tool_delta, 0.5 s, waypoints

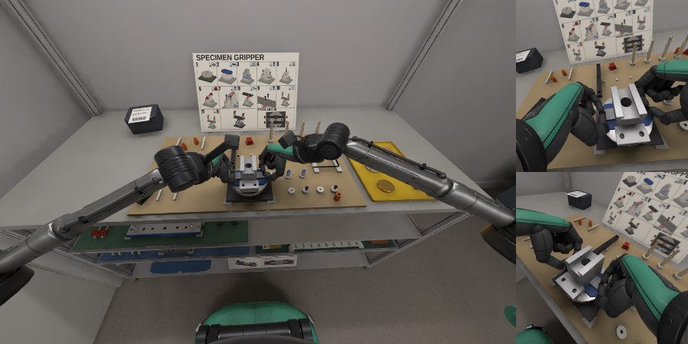R 20 386 334, -41 89 -19, -42 0 91, 0, tips 17 36 106, 19 56 107, 7 43 70, -10 41 63, -21 40 57. L -69 384 330, 43 89 13, 29 0 -96, 0, tips 17 -36 106, 19 -55 108, 6 -43 71, -10 -41 63, -21 -39 57. Base. Head -3 40. Camera 456, 1 74 67, 100 -1 0

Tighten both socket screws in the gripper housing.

R500501500457500583500t502508496i501494498m500500499r500500499l500500499 L500501501458500583500t501493497i502509495m500500498r499500499l500500498 B500500500
